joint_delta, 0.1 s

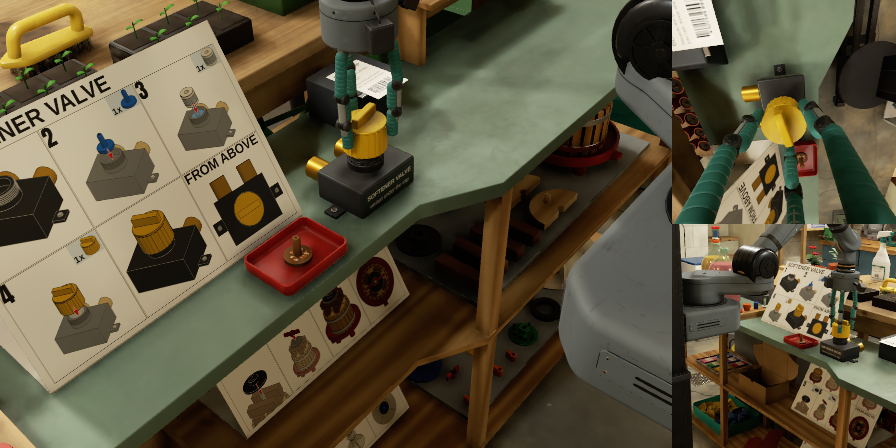R joints 35 -37 41 97 -13 49 -136, 585 -74 114, 0 0 -100, -81 -58 0, 63. Torso joints 749. Base. Camera -39 615 712, 55 -54 -64, -74 -67 -6

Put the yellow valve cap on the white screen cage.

R500500501501501498501491 B500500500
